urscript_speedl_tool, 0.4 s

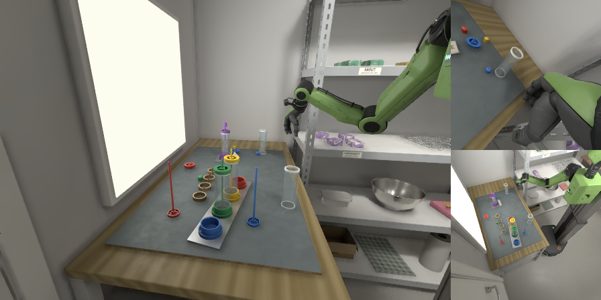R 330 240 982, 15 99 -6, -13 8 99, 62, tips 15 8 124, 24 85 125, 6 85 126, -10 40 66. Base. Camera 412, 0 32 95, 100 0 0

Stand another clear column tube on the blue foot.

speedl(in_tool([0.000, 0.000, 0.000, 0.00, 0.00, 0.00]), a=5)
rq_move(92)
set_thumb([0.000, 0.000, 0.000])
set_index([0.000, 0.000, 0.000])
set_middle([0.000, 0.000, 0.000])
set_ring([0.000, 0.000, 0.000])
set_base([0.116, -0.001, -0.048])
